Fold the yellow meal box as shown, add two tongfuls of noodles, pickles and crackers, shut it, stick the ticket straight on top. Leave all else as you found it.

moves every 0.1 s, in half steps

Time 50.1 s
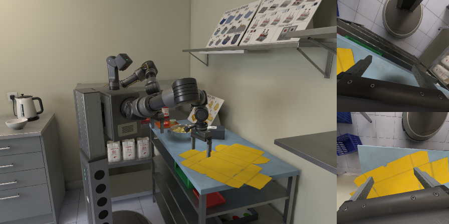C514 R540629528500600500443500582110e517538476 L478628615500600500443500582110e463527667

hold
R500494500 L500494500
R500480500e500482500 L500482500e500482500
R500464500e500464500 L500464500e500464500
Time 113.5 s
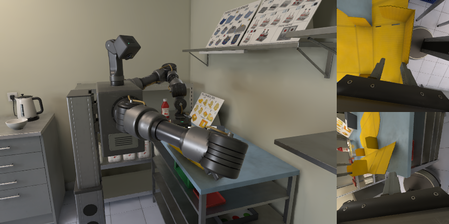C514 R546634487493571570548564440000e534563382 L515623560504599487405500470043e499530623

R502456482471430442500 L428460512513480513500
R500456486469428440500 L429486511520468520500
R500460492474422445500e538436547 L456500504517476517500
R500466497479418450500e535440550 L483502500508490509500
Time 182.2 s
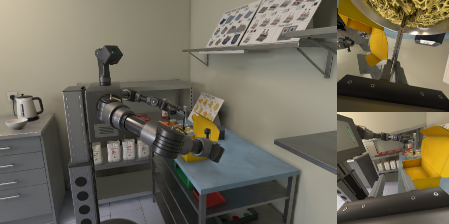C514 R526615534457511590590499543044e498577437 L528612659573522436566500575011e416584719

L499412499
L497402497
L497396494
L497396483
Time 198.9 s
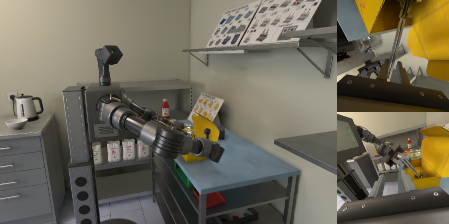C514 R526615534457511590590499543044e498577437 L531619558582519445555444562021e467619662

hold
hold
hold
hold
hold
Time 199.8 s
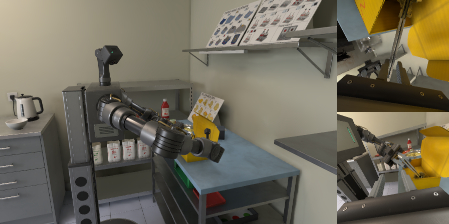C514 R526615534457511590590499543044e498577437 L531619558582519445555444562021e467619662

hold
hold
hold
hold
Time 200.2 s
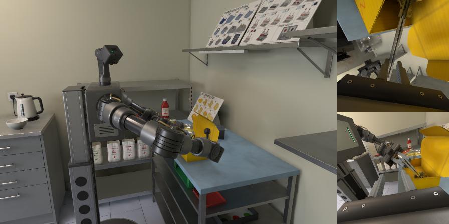C514 R526615534457511590590499543044e498577437 L531619558582519445555444562021e467619662

hold
hold
hold
hold
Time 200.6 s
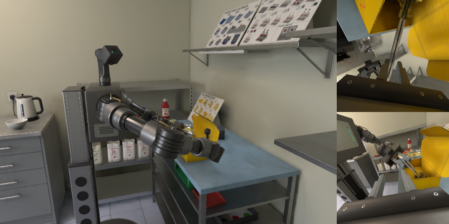C514 R526615534457511590590499543044e498577437 L531619558582519445555444562021e467619662

hold
hold
hold
hold
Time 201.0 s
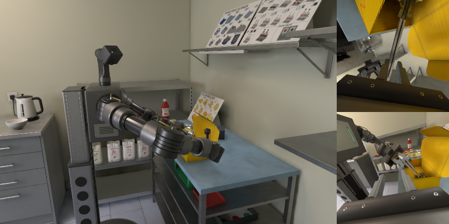C514 R526615534457511590590499543044e498577437 L531619558582519445555444562021e467619662

hold
hold
hold
hold
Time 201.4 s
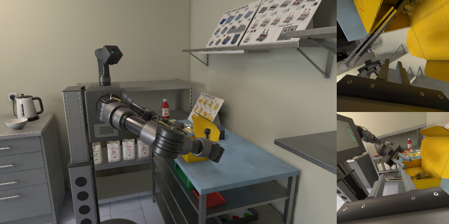C514 R526615534457511590590499543044e498577437 L531619558582519445555444562021e467619662

hold
hold
hold
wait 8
R513502510472520511490 L473494518500500500521
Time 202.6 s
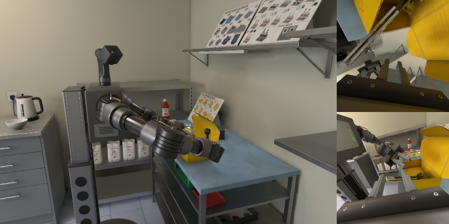C514 R526615534457511590590499543044e498577437 L531619558582519445555444562021e467619662

R524504519445538524500e489452480 L446490531501500499500
R528502526428550529500 L436504524513502485500
R527506527425550529500 L442522504526504469500
R531514529425550529500 L452544485534504458500
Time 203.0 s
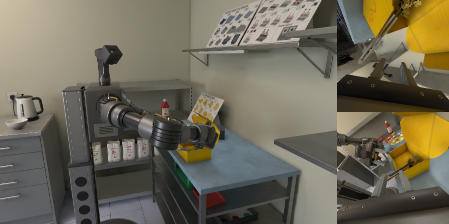C514 R531616539479544587595529508034e498567435 L520620562582515445550434556042e459627664

R534520531429552528500 L461552477537502455500
R534524540435564519500 L473554476534502458500e455550466
R529528547442572509500 L486550477527502465500e476528476
R528534554446578502500 L507546482517502478500
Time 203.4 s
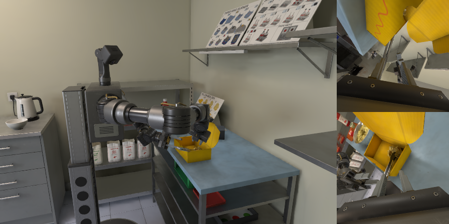C514 R537620545499575566585536461034e508557448 L514629558584505446531413539042e449637658

R528540557449578502500e575448656 L523542486
R529546558448578504500 L524524493
R531548557449574502500
R524554547462554498500 L501500501
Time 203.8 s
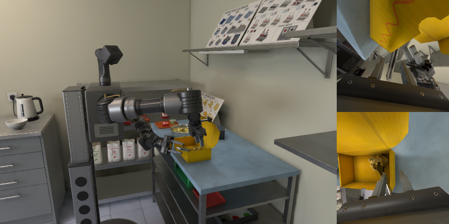C514 R543629556523593530549515414034e522548482 L518635555584502445525409534042e450638655

R518560530477530497500
R515566513487512498500
R516562507490506499500
R510544507
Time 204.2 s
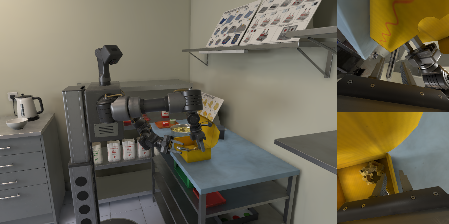C514 R548642561528596508530499405034e525554500 L518635555584503445525409534042e450638655

hold
hold
hold
hold
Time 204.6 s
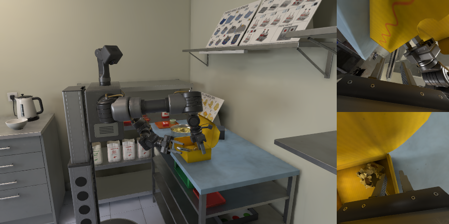C514 R548644562528596507530498405034e525555502 L518635556584502445525409534042e450638656

hold
hold
L499500501
hold
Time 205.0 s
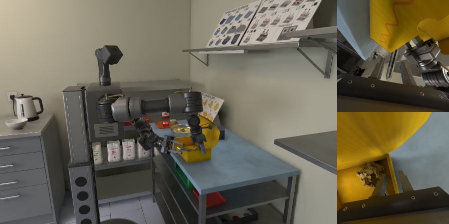C514 R548644562528596507530498405034e525555502 L518635556584502445525409534042e450638656

hold
hold
hold
hold
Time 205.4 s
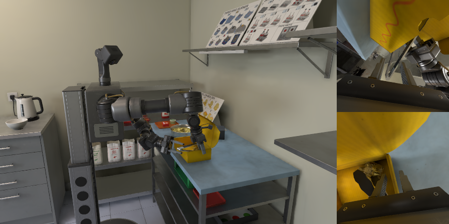C514 R548644562528596507530498405034e525555501 L518635555584503445525409534042e450638656

hold
hold
R499500501500500500466 L510496501528502497510
L520492500552502493500
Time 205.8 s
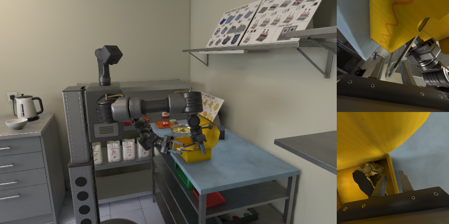C514 R548644562528596507530498405034e525555502 L518635555584505445525407528042e451637656

L530494493545502495500
L533500485518500499475
L524500487
L509500494
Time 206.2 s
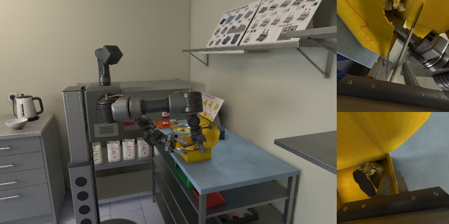C514 R548644562528596507530498405013e525555502 L524635553584514447522403509052e458632654

R500498500
hold
hold
hold
hold
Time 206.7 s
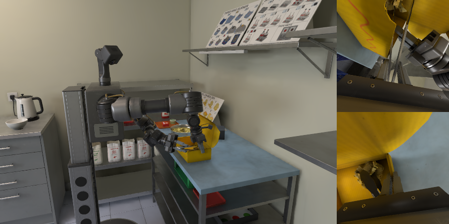C514 R548644562528596508530499405006e525555501 L524635553584514447522403510023e458632654

hold
hold
R499498499
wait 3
L487494487
L476490476e500508475
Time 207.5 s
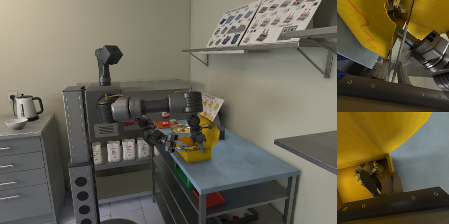C514 R548644562528596508530499405006e525555501 L524635553584514447522403510023e458632654

L468486467
L468484467
L468486467
L472488472
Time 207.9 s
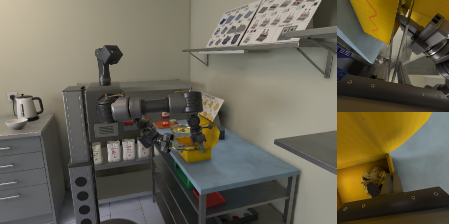C514 R548644562528596508530499405006e525555501 L517632546584514447523403510023e457636646

L482490481
L492496491
hold
hold
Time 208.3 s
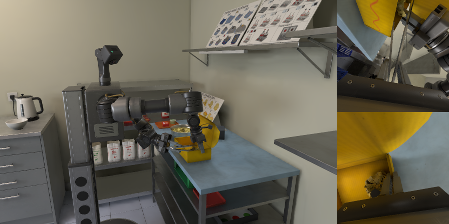C514 R548644562528596507530499405006e525555501 L515631544584514447523403510023e456637643

hold
L486494486
L472490472
L462488462
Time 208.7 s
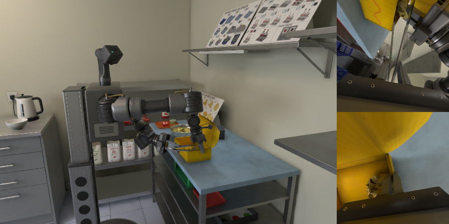C514 R548644562528596507530498405006e525555501 L511630540584514447523403510023e454639640

L464488460
L464488460e483516446
L464488463
L464488463
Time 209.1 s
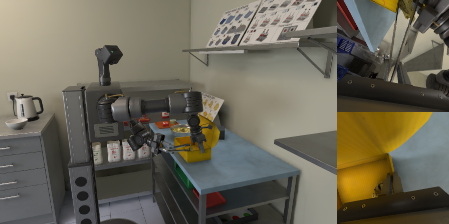C514 R548644562528596507530498405006e525555501 L504627533584514447522403510023e450643629

L466488466
L478492477
hold
hold
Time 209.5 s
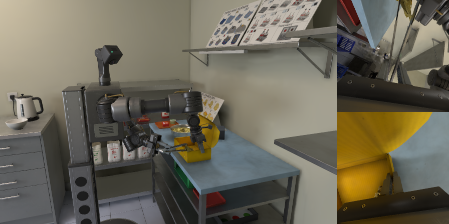C514 R548644562528596507531498405006e525555501 L500626529584514447522403509023e446645621

hold
hold
L499498499
hold
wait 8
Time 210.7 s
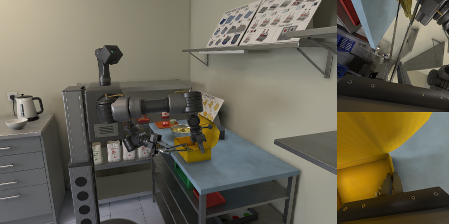C514 R548644562528596507531498405006e525555501 L500626529584514447522403510023e446645621

Le518490502
Le534480503
L499498499500500500503e541474502
L493498493
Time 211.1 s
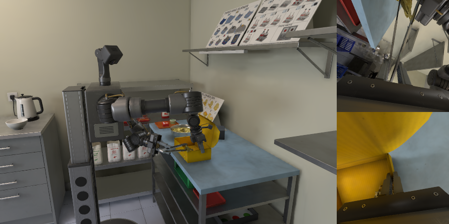C514 R548644562528596507531498405006e525555501 L500626529584514447522403510023e452641622

L485496484
L480496480500500500497
L479494479
L485496484e495502477
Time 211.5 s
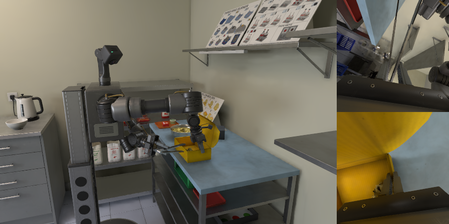C514 R548644562528596508530499405006e525555501 L497625525584514447523403510025e450642617

hold
hold
hold
hold
R500500500500500500528 L499498501501500499490
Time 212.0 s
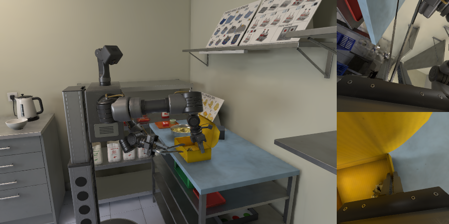C514 R548644562528596508530499405006e525555501 L496625524584514447523403510025e450642615

L499500501501500499490
L500500500500500500490
L500500500500500500492
L500498500500500500492
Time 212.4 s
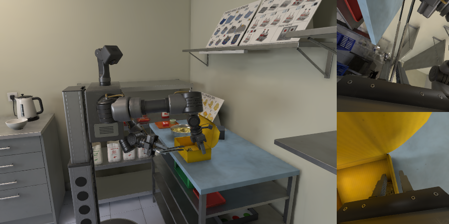C514 R548644562528596508530499405034e525555501 L496625524584514447522403509017e450642615

L499498499500500500492
hold
L500500500500500500494
L499500501500500500494
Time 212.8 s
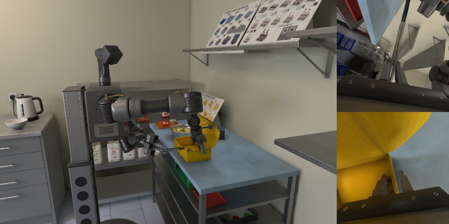C514 R548644562528596508530499405034e525555501 L496625524584514447522403509012e450642615

L499500501500500500494
R494484497501500499510
R483440486507496501500 L500500500
R473406470517484503500e487442407
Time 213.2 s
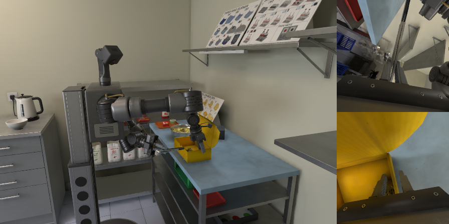C514 R547640562528596510531500405034e524552498 L496625525584514447523403510011e449642615

R471412453533458502500
R469436443545434500500 L507490507499498499500e494504506
R471454436552422499500 L532466536492492497500e474520517
R472456438554420498500 L555442570482488498500e479518532
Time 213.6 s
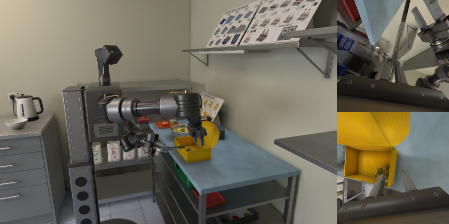C514 R541625551517588544565524428044e516551462 L498622527585513448522403512011e448643616

R471460445554420498500 L560430590473490510500
R471464453557422492500 L561428597469494520500
R471472459564432482500 L559430591466496528500
R472480463567444476500 L550440574467500529500
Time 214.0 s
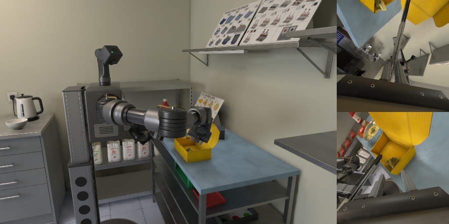C514 R535618541490564576592536482044e502561439 L511608546586513451532411533011e454640629

R476488470558458479500 L534456548472500525500
R480494480548468481500 L521470530477500522500
R482496487543472483500 L511478520479502521500e543438581
R482496487538474485500 L510478518480502520500e542426591
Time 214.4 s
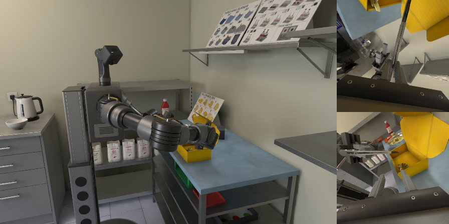C514 R531616537477539589596524514044e496569433 L516602552584518448545424546011e466628645

R485498487535476488500 L507484516481502518500e540418587
R485498490534476486500 L507486513483502517500e540410572
R486498491533478488500 L506490511483502517500e538412555
R486496491531480489500 L507488513484502518500e538418541
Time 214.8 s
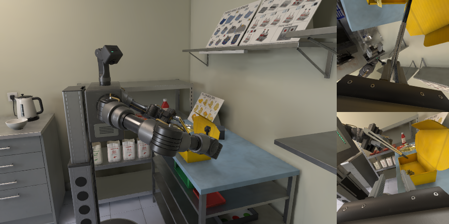C514 R528615534464520591593508535044e497574435 L518597556581521445553436556011e473612660

R490498493523486492500 L511484520480502522500e534416534
L517476526473502529500e531406537
L521472530466502537500e521404544
L521468533463502539500
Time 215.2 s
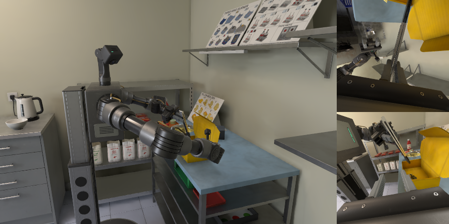C514 R526615533458510590591499543044e498576436 L521593560577524441563456564011e479595667

L518472527471502531500
L508484514484502515500
hold
hold
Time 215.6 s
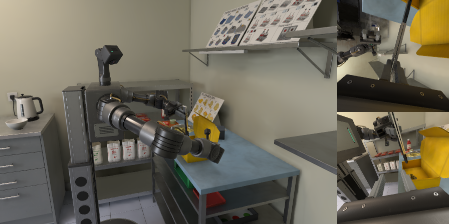C514 R526615533458510590591499542044e498577436 L524589564572527436570479569011e478589672

R499500499
L501504499497498503500
L513526485487496513500
L526550472477494522500
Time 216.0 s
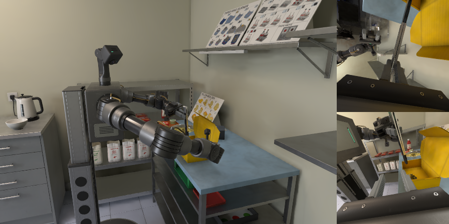C514 R526615533458510590591499542044e498576436 L525590563571527436569484570011e478591671

L523560475480494520500
L513556487487496510500
L503552497
L499552501496500501500
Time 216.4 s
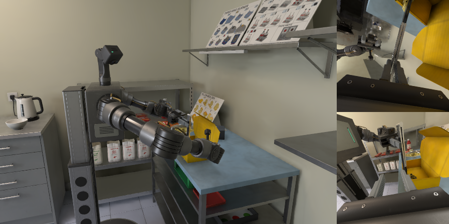C514 R526615533458510590591499542044e498576436 L528602560571528435568497573011e473606667

L500552503
L501552501499500501500e472540503
L501550501499500501500
L501548504
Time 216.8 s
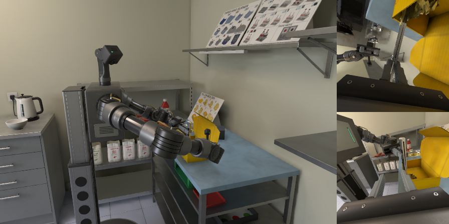C514 R526615533458510590591499542044e498577436 L529611560570527434568499573011e467615667

L504532510503500497500
L510514516507500493500
L518504516513500487500
L520502511517500486500
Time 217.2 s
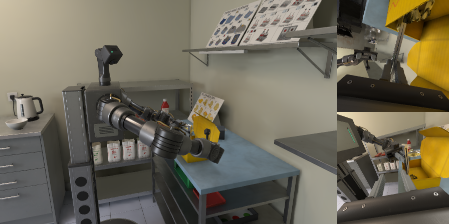C514 R526615533458510590591499542044e498576436 L530617562571527435568494573011e464618668

L507488501513500490500
L492470491
L487448490501500499500
L492430494
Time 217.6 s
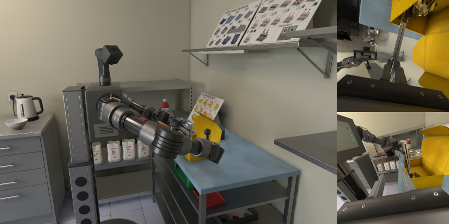C514 R526615533458510590591499542044e498577436 L531614562572528437568486572011e468614668

L493420504501500499500e544426507
L493416516504500496500e542412517
L493420535509500492500e529406533
L490426549513500487500
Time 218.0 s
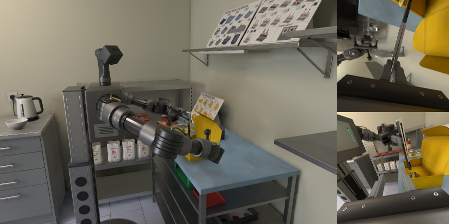C514 R526615533458510590591499542044e498577436 L529598563573527437568483572011e475598671

L490452538510500490500
hold
hold
hold
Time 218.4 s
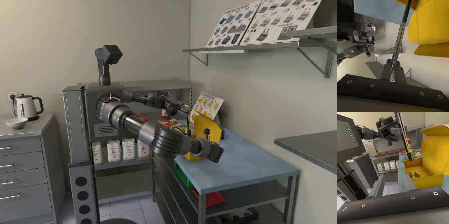C514 R526615533458510590591499542044e498577436 L528590570575526439566476571011e476591675

hold
L497494551496500504500
L492488600490498510500
L491484630487498513500
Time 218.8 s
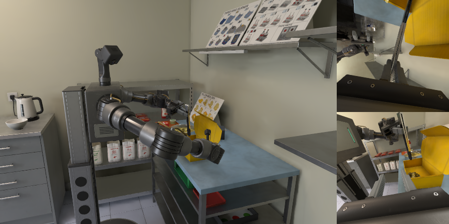C514 R526615532458510590591499542044e498577436 L528589578574527439567480572011e470589684

L489484629486498511500
L491484627487498510500e399478600
L491484624487498510500
L491488624489498511500
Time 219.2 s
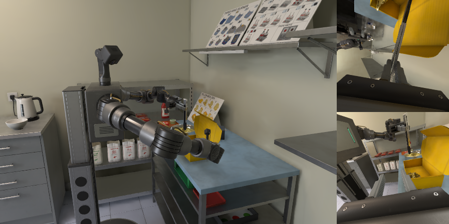C514 R526615533458510590591499542044e498577436 L526586604573527437567492574011e451585704

L491496624489500511500
L492506626493506507500
L492512623497516503500
L491520622500520500500
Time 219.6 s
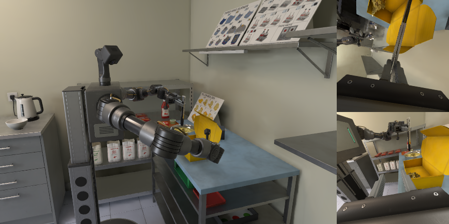C514 R526615533458510590591499542044e498577436 L524587630568528433570500571011e430582715

L491526619500522500500
L491530619500522500500
L489530617500522500500e469482511
L491530619500522500500e487478507
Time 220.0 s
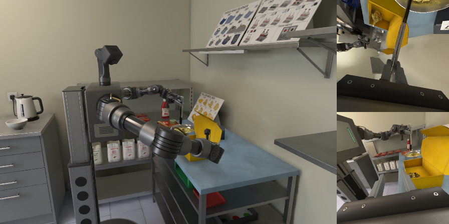C514 R526615533458510590591499542044e498577436 L522592654557528423580500560011e419580719

L491526610500522500500
L494516571500514500500
hold
hold
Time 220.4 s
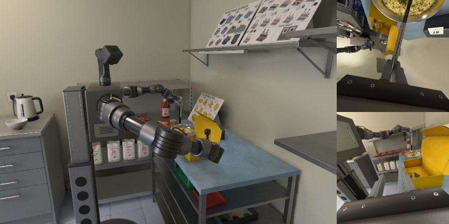C514 R526615533458510590591499542044e498577436 L521596670550527418586500551011e419577719

hold
hold
L500500500
hold
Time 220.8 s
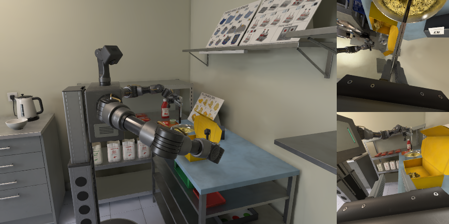C514 R526615533458510590591499542044e498577436 L521596669549528418586500551011e419577719

L500502500
hold
hold
hold
